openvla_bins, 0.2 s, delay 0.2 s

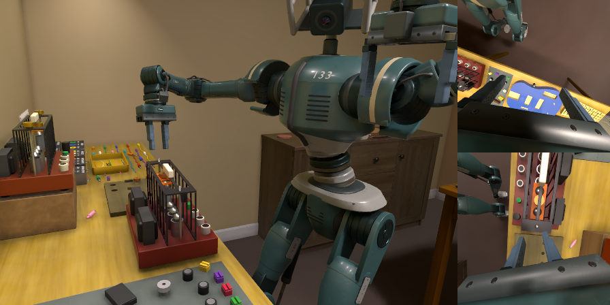R -210 -21 974, 8 100 1, -74 6 -67, 35. L 272 -96 511, -3 97 25, 56 22 -80, 110. Base. Camera 437, 2 -97 -25

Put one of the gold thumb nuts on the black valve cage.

114 131 165 134 105 130 80 128 128 128 128 128 128 255 128 128 128
